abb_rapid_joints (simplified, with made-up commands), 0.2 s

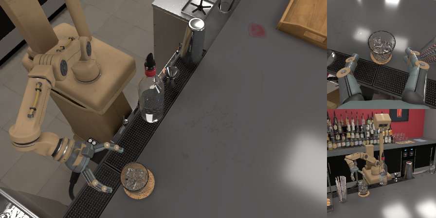R joints 60 46 45 -98 -94 -147, 437 -289 137, 78 23 -58, 31 -95 4, 96, tips 0 -56 122, 10 55 123, -10 55 123. Torso joints 529. Camera 616 -349 797, -21 39 -90, 86 51 2
MoveAbsJ [59.6,45.8,44.5,-97.7,-93.9,-146.9], v10, fine, tool0;
g_MoveTo 95.9;
Set_thumb [0.0,-55.5,122.4];
Set_index [9.7,55.1,123.3];
Set_middle [-9.7,54.5,123.3];
Set_torso [528.6];

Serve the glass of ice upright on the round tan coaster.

MoveAbsJ [60.4,46.6,39.6,-96.4,-98.1,-142.3], v100, fine, tool0;
g_MoveTo 96.3;
Set_thumb [0.0,-55.4,122.5];
Set_index [9.7,55.3,123.3];
Set_middle [-9.7,54.6,123.3];
